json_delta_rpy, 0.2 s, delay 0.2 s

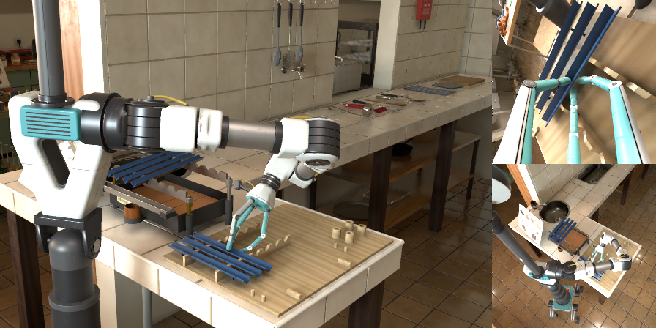R 262 -348 37, -62 35 -70, 61 -35 -71, 16, tips 0 -14 199, 12 7 199, -13 7 200. Base. Camera -1115 -669 743, 93 20 -31, 21 -98 2

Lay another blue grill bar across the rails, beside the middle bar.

{"arm": {"grip": 0.05, "thumb": {"thumb_x": 0.0, "thumb_y": 4.6, "thumb_z": 0.0}, "index": {"index_x": -4.0, "index_y": -1.9, "index_z": 0.0}, "middle": {"middle_x": 4.0, "middle_y": -1.9, "middle_z": 0.0}}}
